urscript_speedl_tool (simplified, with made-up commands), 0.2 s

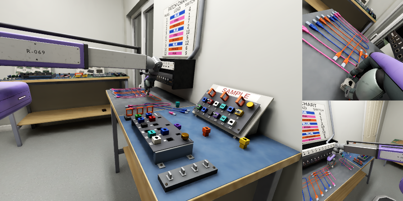R -21 236 974, 0 100 0, -31 0 95, 14, tips 15 34 122, 23 64 123, 6 63 123, -9 31 76, -18 32 67. Base. Camera 285, 0 29 96, 100 -2 0

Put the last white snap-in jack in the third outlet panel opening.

speedl(in_tool([0.016, -0.068, -0.123, -0.06, 0.03, 0.62]), a=5)
rq_move(254)
set_thumb([0.001, 0.005, -0.004])
set_index([0.000, -0.006, -0.002])
set_middle([-0.002, -0.007, -0.003])
set_ring([0.000, -0.004, -0.010])
set_little([0.003, -0.002, -0.011])
set_base([0.000, 0.000, 0.00])
